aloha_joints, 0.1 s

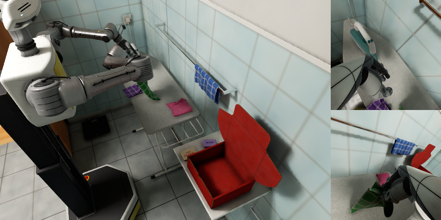R joints 87 1 -92 97 54 -107 164, 546 198 225, 21 14 -97, 70 -71 5, 0, tips 17 42 135, 27 55 136, 6 54 136, -11 51 131. L joints 0 81 -13 117 68 -53 120, 571 484 232, 35 -71 -61, -35 -70 62, 26, tips 15 -30 134, 25 -71 136, 7 -72 135, -11 -72 131. Torso joints 898. Base. Camera 283 -881 999, 24 67 -70, 92 -39 -6
[0.008, 1.419, -0.224, 2.046, 1.178, -0.927, 2.101, 0.25, 0.015, -0.030, 0.134, 0.025, -0.071, 0.136, 0.007, -0.072, 0.135, -0.011, -0.072, 0.131, 1.520, 0.024, -1.599, 1.693, 0.936, -1.870, 2.855, 0.00, 0.017, 0.042, 0.135, 0.027, 0.055, 0.136, 0.006, 0.054, 0.136, -0.011, 0.051, 0.131, 0.898, 0.000, 0.000, 0.000]

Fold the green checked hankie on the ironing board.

[0.008, 1.420, -0.224, 2.046, 1.179, -0.928, 2.101, 0.25, 0.015, -0.030, 0.134, 0.025, -0.072, 0.136, 0.007, -0.072, 0.135, -0.011, -0.072, 0.131, 1.509, 0.028, -1.614, 1.750, 0.927, -1.861, 2.860, 0.00, 0.019, 0.058, 0.130, 0.023, 0.045, 0.132, 0.006, 0.049, 0.134, -0.011, 0.051, 0.131, 0.897, 0.000, 0.000, 0.000]
